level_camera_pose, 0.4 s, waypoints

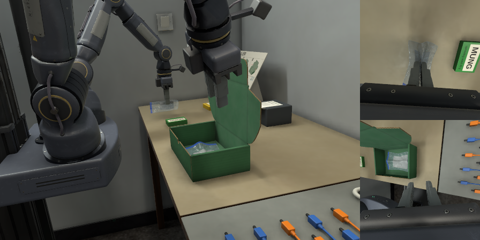R 62 115 520, 12 87 47, 34 41 -85, 25. L -84 299 1298, 0 100 0, 23 1 -97, 3. Base. Camera 1173, -2 29 96, 100 8 0
R515529380512587547534541415025 L479575574500600500523501403003 B500500500

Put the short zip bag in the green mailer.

R516529380512587547534541415025 L483568559500600500487500401000
